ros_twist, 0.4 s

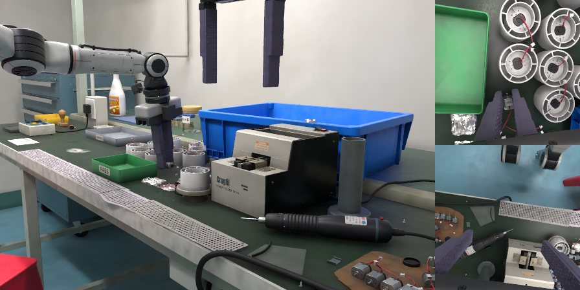R 487 -102 268, 0 0 -100, 0 100 0, 128. L 645 346 27, 14 3 -99, 96 24 14, 18. Camera 18 -603 292, 64 75 -19, 76 -65 0

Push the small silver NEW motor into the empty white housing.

right_twist: {linear: {x: 0.000, y: 0.000, z: 0.000}, angular: {x: 0.00, y: 0.00, z: 0.00}}
right_gripper: {position: 0.128}
left_twist: {linear: {x: -0.057, y: -0.076, z: 0.117}, angular: {x: -0.23, y: -0.05, z: -0.01}}
left_gripper: {position: 0.000}
